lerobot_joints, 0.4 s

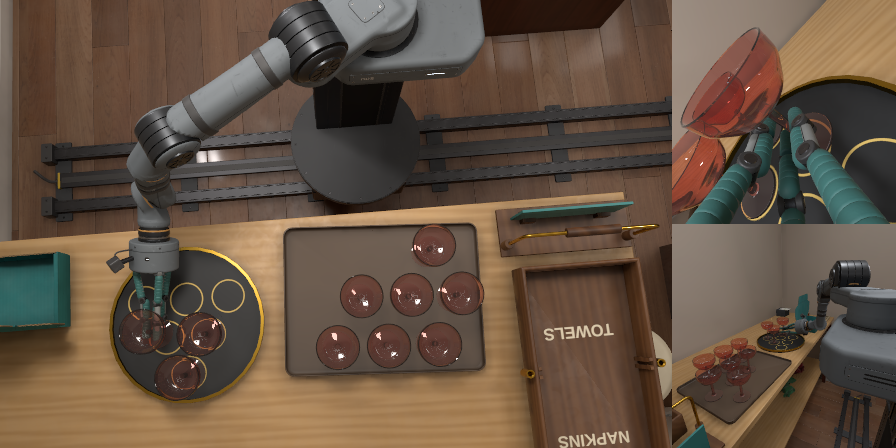R joints 56 8 96 69 96 75 -7, 593 -505 919, 94 -12 -31, -12 -99 0, 17. Torso joints 913. Base. Camera 617 -128 2253, -17 2 -99, 8 100 1
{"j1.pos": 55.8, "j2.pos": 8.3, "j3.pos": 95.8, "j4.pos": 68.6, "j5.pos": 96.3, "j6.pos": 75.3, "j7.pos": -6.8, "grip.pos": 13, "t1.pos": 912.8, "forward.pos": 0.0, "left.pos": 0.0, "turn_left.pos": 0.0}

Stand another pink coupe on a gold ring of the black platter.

{"j1.pos": 55.4, "j2.pos": 8.1, "j3.pos": 97.0, "j4.pos": 67.5, "j5.pos": 96.8, "j6.pos": 75.2, "j7.pos": -7.0, "grip.pos": 0, "t1.pos": 912.9, "forward.pos": 0.0, "left.pos": 0.1, "turn_left.pos": 0.0}
